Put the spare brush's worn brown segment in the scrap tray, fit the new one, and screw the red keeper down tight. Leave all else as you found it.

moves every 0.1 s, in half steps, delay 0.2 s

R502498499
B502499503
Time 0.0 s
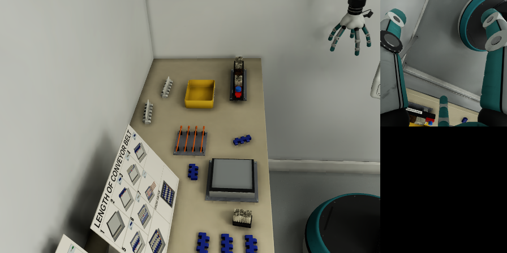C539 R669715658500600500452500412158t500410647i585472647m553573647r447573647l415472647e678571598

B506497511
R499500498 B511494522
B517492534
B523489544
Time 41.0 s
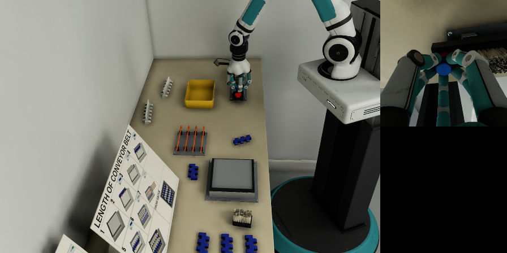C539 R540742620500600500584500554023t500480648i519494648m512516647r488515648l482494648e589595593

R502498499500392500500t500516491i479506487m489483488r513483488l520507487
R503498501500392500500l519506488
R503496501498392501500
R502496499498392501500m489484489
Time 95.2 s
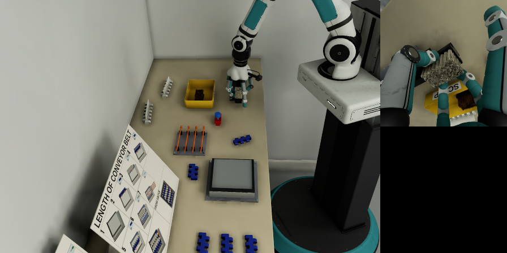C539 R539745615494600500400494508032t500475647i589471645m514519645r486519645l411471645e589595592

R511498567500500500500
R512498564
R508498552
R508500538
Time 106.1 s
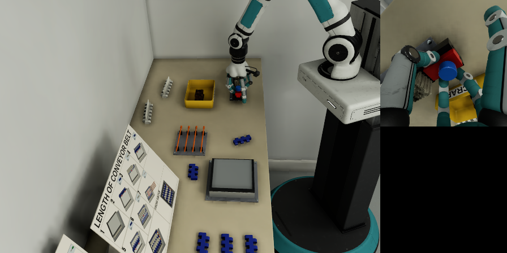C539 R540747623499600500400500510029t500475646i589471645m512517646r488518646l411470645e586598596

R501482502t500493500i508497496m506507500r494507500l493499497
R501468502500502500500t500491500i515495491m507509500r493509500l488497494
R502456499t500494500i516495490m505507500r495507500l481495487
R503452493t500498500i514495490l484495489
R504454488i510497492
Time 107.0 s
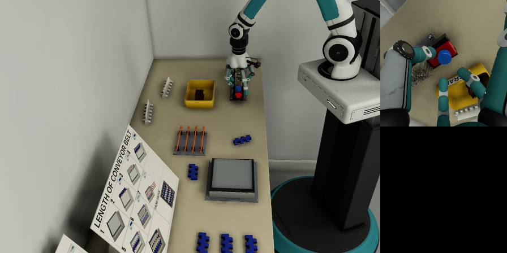C539 R540734621499600500401499511050t500467646i611464630m520526646r481526646l389464631e595591590

hold
hold
hold
Rt500492503i496501503m505507503r495507503l503501503
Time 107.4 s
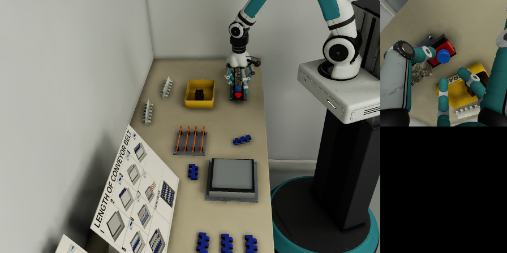C539 R540733620500600500401500511050t500467646i613464629m520526646r481526646l388463629e595591589

Rt500473505i488504509m515522505r485522505l512504509
Rt500460504i479507514m526537503r474537503l521507515
Rt500455498i478507514m528539498r472539498l523508514
Rt500469496i483505509m520528495r480528495
Rt500482495m510514495
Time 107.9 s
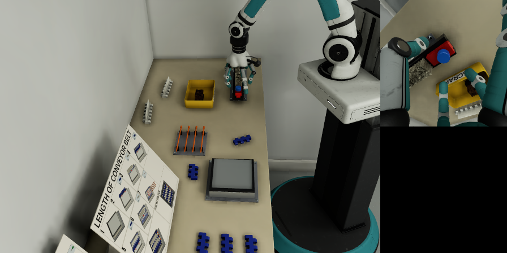C539 R540734620500600500401500511113t500435652i598468640m538552652r462552652l401468640e595591589

hold
Rt500497499
hold
R502498499500498500500t500507500i497501500m499498500r501498500l503501500
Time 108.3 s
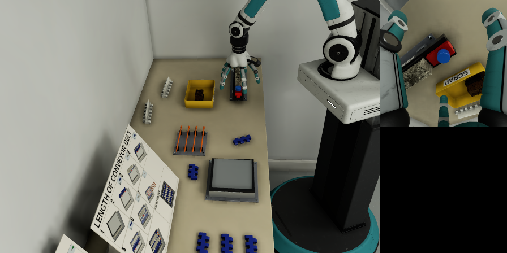C539 R540734620500600500401500511158t500411647i586472646m552572647r448572647l413472646e595591589

R502498499500494500500t500511500i494502500m497495500r503495500l507502500
R500500500500490500500t500512500i491503500m495493500r505493500l509503500
R500500500500482500500t500509500i490503500m494492500r506492500l510503500
R500500500500476500500t500506500i490504500m494492500r506492500l510503500
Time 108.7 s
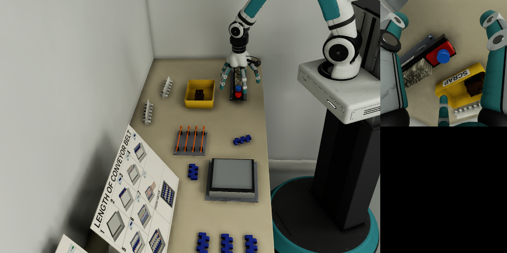C539 R540733620500600500400500509156t500416647i582473647m551570647r449570647l417473647e595591589

R503500501500470500500t500505500i490504500m494491500r506492500l510503500
R503500501500468500500t500504500i490504500m493491500r506492499l511503500
R502500499500468500500t500504500i489503500m493491500r506492500l511503500
R500500500500468500500t500506500i489503500m493491500r506491500l511503500
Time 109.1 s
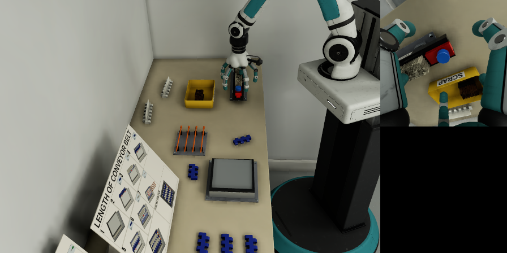C539 R540734620500600500401500489130t500427647i568478647m543559647r457559647l431478647e595591589

R500500500500468500500t500507500i489503500m493491500r506491500l511504500
R503500501500468500500t500508500i489504500m493491500r507491500l511504500
R503500501501468502500t500508500i489504500m493491500r507491500l511504500
R502500499501468502500t500508500i489504500m493490500r507491500l511504500
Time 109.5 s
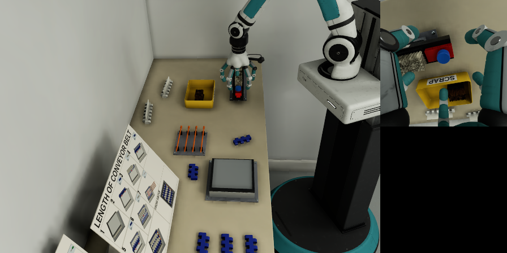C539 R540734620500600500406500466108t500434647i556482647m535548647r464549647l444482646e595591590

R502500499500468500500t500508500i489504500m493490500r507490500l511504500
R502500499500468500500t500509500i489504500m493490500r507490500l511504500
R501500502500468500500t500510500i488504500m493490500r507490500l511503500
R503500501500468500500t500511500i488503500m493490500r507490500l512503500
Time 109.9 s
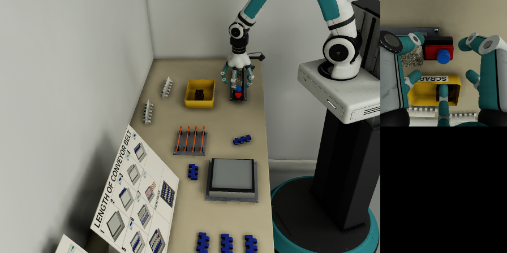C539 R540734620500600500417500444083t500444647i543486647m527537647r472538647l457486647e595591590

R502500499500468500500t500511500i488503500m493490500r507490500l512503500
R502500499500468500500t500511500i495501500m497495500r507490500l510503500
R500500500500468500500t500511500i495502500m497495500r503495500l505502500
R501500502500468500500t500511500i496501500m497496500r503496500l503501500
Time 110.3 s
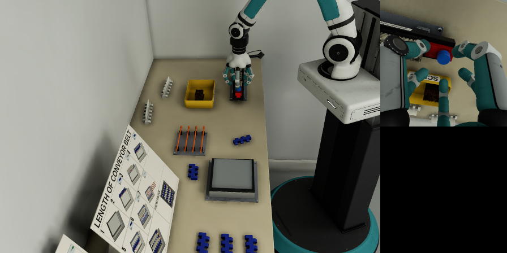C539 R540735620500600500432500426056t500458647i530490647m519526647r481527647l470490647e594591590

R502500499500468500500t500508500l502501500
R502500499500468500500t500504498i494502497m496494497r505494497l507502497
R502500499500468500500t500501500i499501500m500499500r501499500l501500500
R501500502500468500500t500503500m500501500
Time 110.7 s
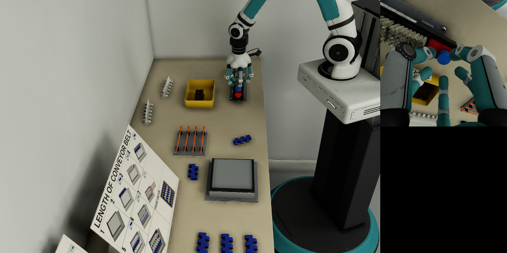C539 R540735620500600500452500412040t500470647i526491647m516522647r484522647l474491647e594591590

R501500502500468500500t500506499i494502498m496495498r503495498l506502498
R502500499500468500500t500501500i501500500m501501500r499501500l499500500
R502500499500468500500t500501500
R502502499501468502500
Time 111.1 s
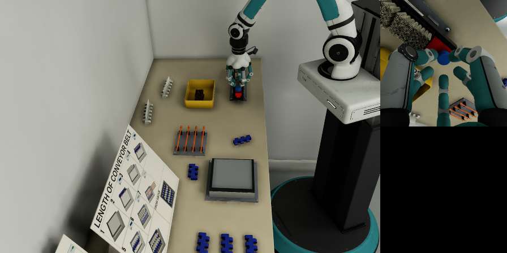C539 R540735620500600500472500404035t500473646i524492646m514520646r486520646l477492646e594592590

R501500502501468502500i502499501m501502501
R503500501500468500500
R502500499500468500500
R500500500500468500500
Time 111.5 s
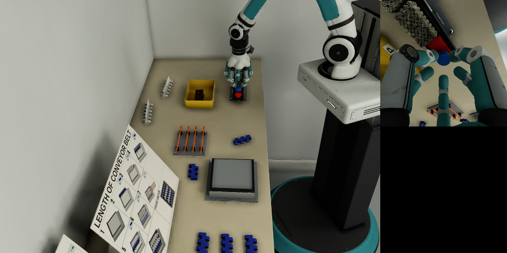C539 R540735620500600500498500400036t500474646i525492646m516521647r485521646l476492646e594592590

R500500500500466500500
R503500501500468500500
R502500499500468500500
R502500499500468500500
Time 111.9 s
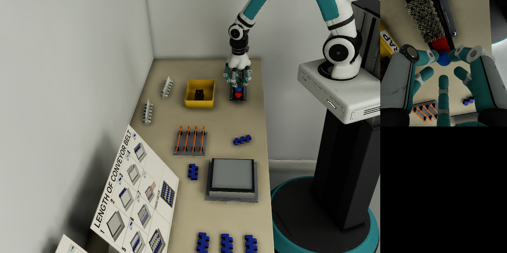C539 R540736620500600500523500403037t500474646i525492647m516522647r485521646l476492646e593592590

R500500500500470500500
R501504502500474500500
R503514501500482500500
R502524499501492502500
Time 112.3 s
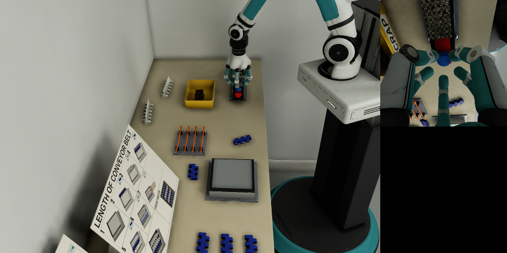C539 R540736620500600500542500409037t500474646i525492647m516522647r485521646l476492646e593592590

R502528499
R502522499500500500500
R501510502
hold
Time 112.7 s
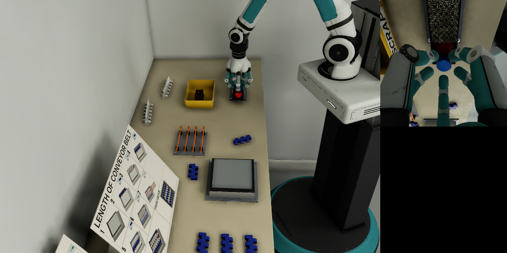C539 R540741620500600500549500413037t500474646i525492647m516522647r485521646l476492646e590594592

hold
R502498499i499500500m499499500
Rt500504500i496501500m497496500r502497500l503501501
R502500499500506500500t500507500i493502500m495494500r504494500l506502501
R502500499500518500500t500510500i490503500m494492500r506492500l509503500
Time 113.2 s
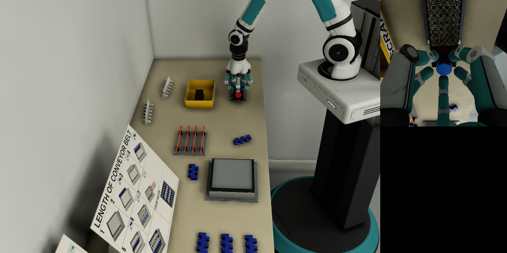C539 R540742620500600500549500413036t500474646i525492647m515521647r485521646l475492646e589595593

R502498499500552500500t500505500i495502500m497495500r503496500l506502500
R500498500500586500500m499499500r503496500l506502500
R500500500500604500500t500503498i495502497m496495497r503496498l504501498
R502500499500606500500t500509495i487505492m491489492r507490493l511503493
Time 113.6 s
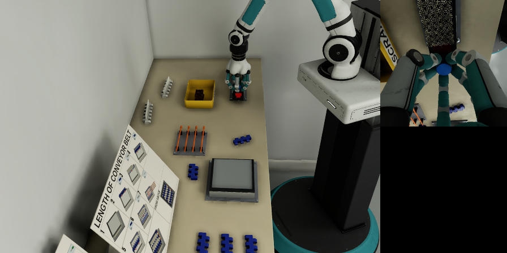C539 R540742620500600500525500403023t500481647i519493648m512516648r489516647l482494647e589595593

R503500501500606500500t500514493i480507488m487483488r510484489l517505489
R502498499500608500500t500515492i479508487m486482487r511483488l519506488
R502498499500608500500m487483488
R500498500501606502500i481508489r511484489
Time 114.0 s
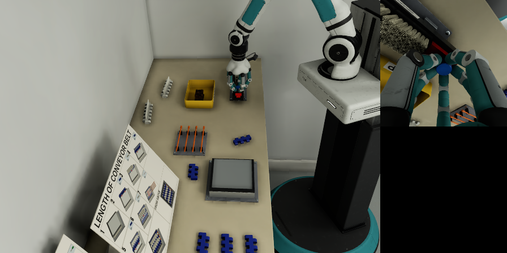C539 R540742620500600500449500414020t500482646i517493646m511515647r490515646l483495646e589595593

R500498500500606500500
R500498500500606500500
R500498500500608500500
R500498500501608502500
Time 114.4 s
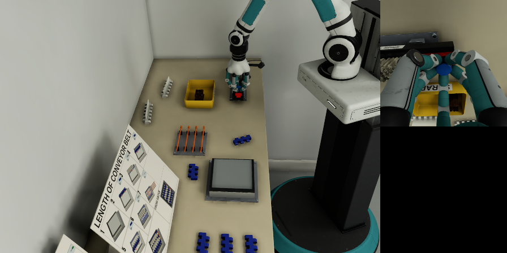C539 R540743620500600500403500475020t500482646i517494647m511515647r489514646l483494646e589595593

R500498500501606502500
R500498500500606500500
R500498500500608500500
R500498500501608502500
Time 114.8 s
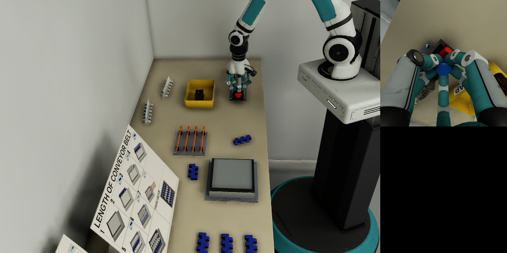C539 R540743620500600500414500551020t500482646i517494647m511515647r489514646l483494646e589595593

R500498500501606502500
R500498500498606501500
R500498500498606501500
R500498500500608500500
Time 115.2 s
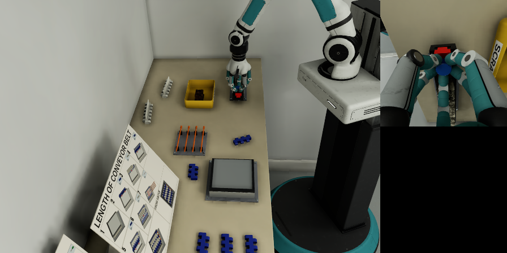C539 R540743620500600500475500597020t500482646i517494647m511515647r489514646l483494646e589595593

R500498500500608500500
R500498500500606500500
R500498500501606502500
R500498500500608500500
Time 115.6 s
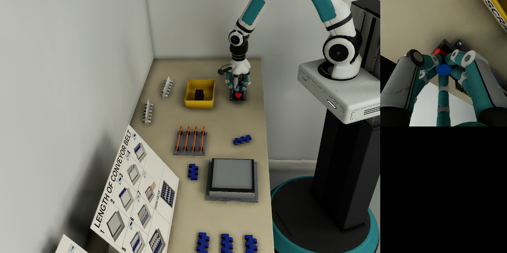C539 R540743620500600500551500586020t500482646i517494647m511515647r489514646l483495646e589595593

R500500500500608500500
R500500500500606500500r512484488l519504488
R500498500500606500500
R500500500500588500500
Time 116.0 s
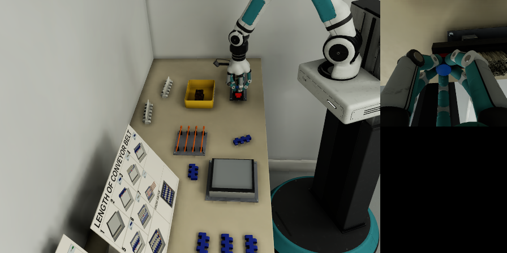C539 R540743620500600500597500524020t500482646i517494647m511515647r489514646l483495646e589595593

R500500500500562500500
R500498500500534500500
R500498500500514500500
hold
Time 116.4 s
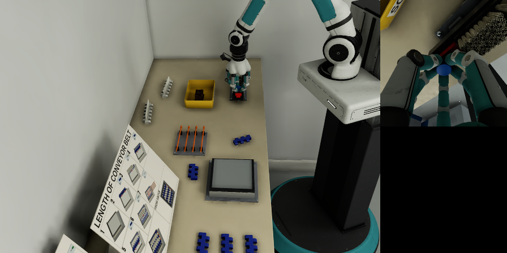C539 R540743620500600500596500472020t500482646i517494647m511515647r490515646l483494646e589595593

hold
Rt500509495i487505493m492489493r508489493l512503493
Rt500502499i497501499m498497499r502497499l503501499
R501498502500496500500t500499500i501500500m500501500r500501500l499500500
R501496502500494500500
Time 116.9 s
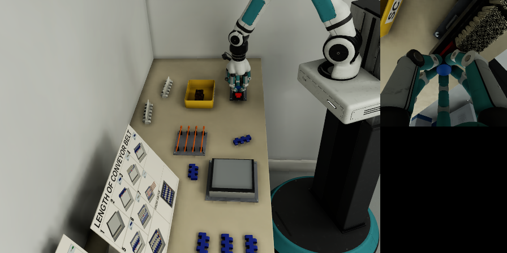C539 R540743620500600500594500466021t500482646i518494647m511515647r489515647l483494646e589595593

R502492499500480500500t500499499m500500499r500500499l500500499
R502490499500462500500i501499499m501500499r500500499l500500499
R503490501500432500500t500496500i503498499m502502499r498502499l497499499
R503492501500406500500t500494500i506498499m504504499r497505499l494498500
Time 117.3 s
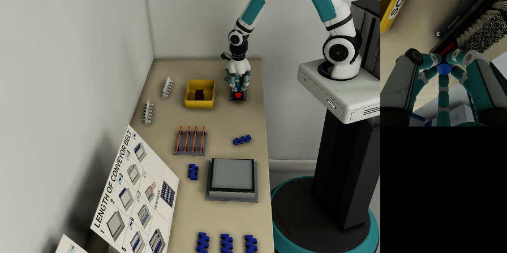C539 R540741620500600500598500480025t500480646i519494647m512517647r488517647l481494646e590594592

R502496499500394500500i505499500
R502498499500392500500t500498500m502502500r498503500
R502500499500392500500
R503500501500394500500
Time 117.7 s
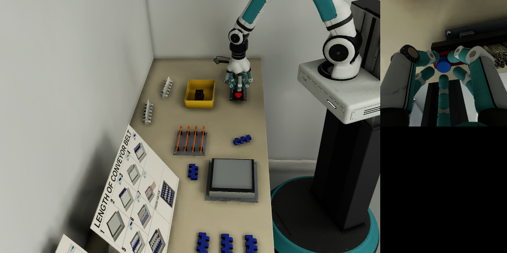C539 R540741620500600501586500551035t500475646i524492646m515521646r485521646l476492646e590594592

R503500501500394500500
R502498499500392500500
R500498500500392500500
R500498500500392500500
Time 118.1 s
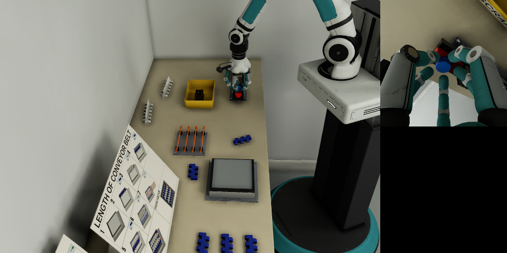C539 R540741620500600501524500597035t500475646i524492646m515521646r485521646l475492646e590594592

R503498501499392498500
R503498501499392498500
R500500500500392500500
R500500500500392500500
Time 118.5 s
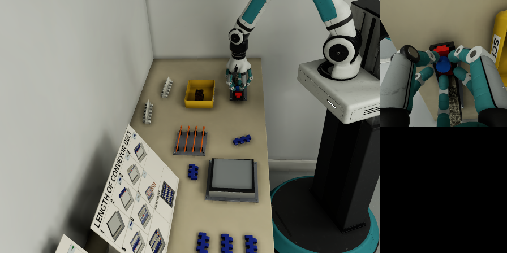C539 R540741620500600500456500590035t500475646i524492646m515521646r485521646l475492646e590594592

R502498499500392500500
R503498501500392500500
R503498501500392500500
R502500499500392500500
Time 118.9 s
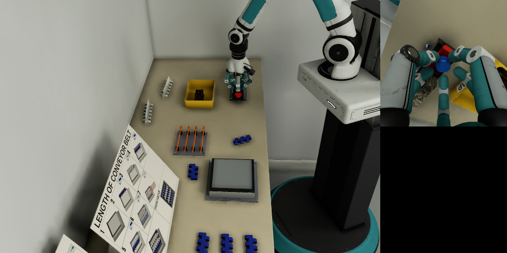C539 R540741620500600500405500532035t500475646i524492646m515521646r485521646l475492646e590594592

R502498499500392500500
R502498499500394500500
R500498500500394500500
R500500500500392500500
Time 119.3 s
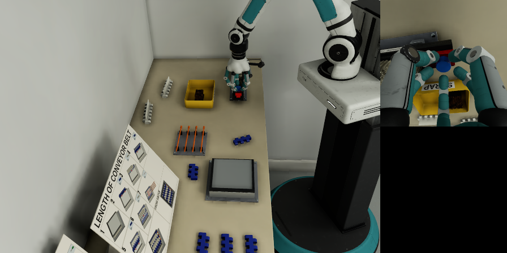C539 R540741620500600500411500454035t500475646i524492646m515521646r485521646l475492646e590594592

R503500501500392500500
R503498501500392500500
R502498499500392500500
R500498500500396500500
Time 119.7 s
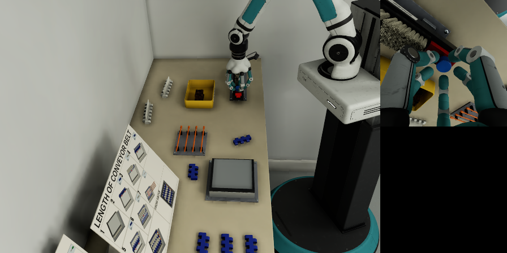C539 R540741620500600500479500402035t500475646i524492646m515521646r485521646l475492646e590594592

R500502500500412500500
R503506501501434502500
R503508501501462502500
R503506501500482500500
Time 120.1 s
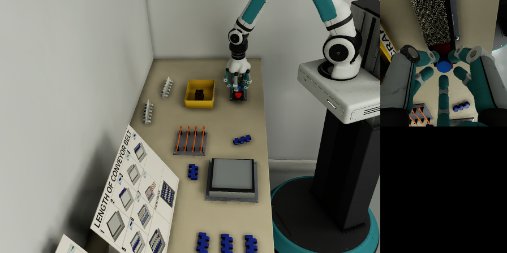C539 R540741620500600500542500409035t500475646i524492646m515521646r485521646l475492646e590594592

hold
R502500499
hold
hold
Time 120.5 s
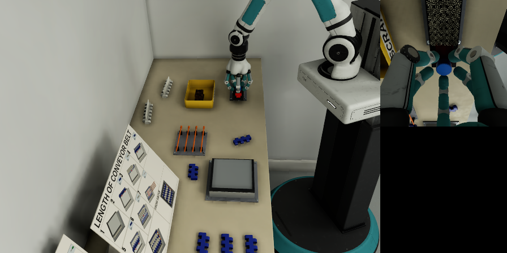C539 R540742620500600500549500413035t500475646i524492646m515521646r485521646l475492646e589595593

Ri499500500m499499500l501500500
Rt500504500i496501500m497496500r502497500l505501500
R500498500500506500500t500508500i492502500m495493500r504494500l508502500
R500498500500518500500t500510500i490503500m494492500r506491500l510503500
R502500499500552500500t500504500i495502500m497496500r505492500l505502500
R503500501500586500500t500499500i500500499m500500499r503496500
R502500499500604500500t500505497i492503496m494493495r504495496l507502496
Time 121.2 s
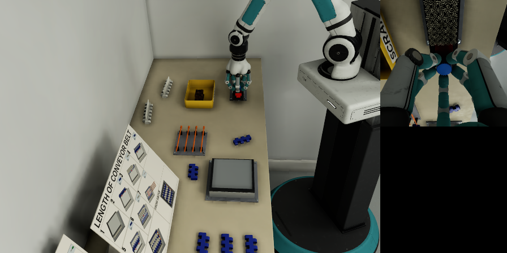C539 R540742620500600500540500408023t500481647i519494647m512516648r488516647l482494647e589595593

R502502499500608500500t500511494i485506491m490487491r508490491l514505491
R503500501500608500500t500516492i479508488m486482488r511485488l520506488
R503498501500606500500
R502498499500606500500
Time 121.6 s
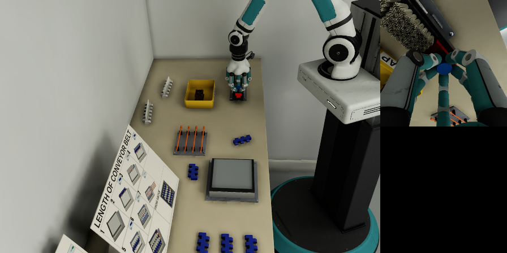C539 R540742620500600500467500406021t500482646i518493647m511515647r489515646l483494646e589595593

R502498499501606502500
R502498499501608502500m488483488
R500498500500608500500
R500498500498606501500
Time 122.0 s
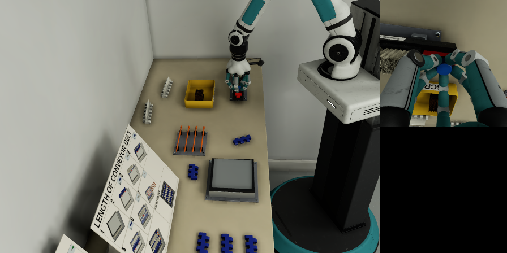C539 R540743620500600501410500456020t500482646i517494646m511515647r489515646l483495646e589595593

R500498500501606502500
R499498498501608502500
R499498498500608500500
R500498500500606500500
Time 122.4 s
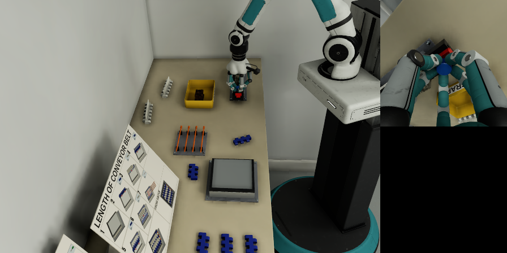C539 R540743620500600500406500533020t500482646i517494646m511515647r489515646l483494646e589595593

R500498500500606500500
R500498500501608502500
R500500500501608502500
R500500500501606502500
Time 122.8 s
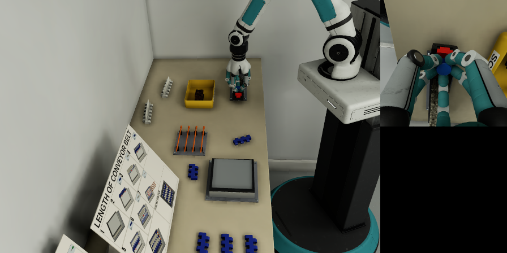C539 R540743620501600500457500590020t500482646i517494646m511515647r489514646l483494646e589595593

R500498500500606500500
R500498500500606500500m489482488l519504488
R500500500500608500500
R500500500501608502500
